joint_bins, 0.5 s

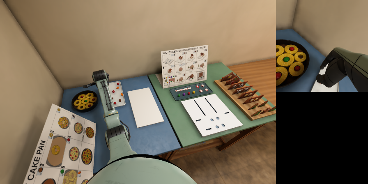R joints -25 36 78 -1 -78 2, 726 320 77, 0 -1 -100, 92 40 0, 11, tips 20 35 148, 21 77 151, 8 52 87, -13 48 79. Torso joints 668. Base. Camera 109 6 766, 67 5 -74, 7 -100 0

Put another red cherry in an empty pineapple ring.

164 144 95 181 134 45 25 128 128 128 128 128 128 128 128 128 128 128 128 128 128 128 128
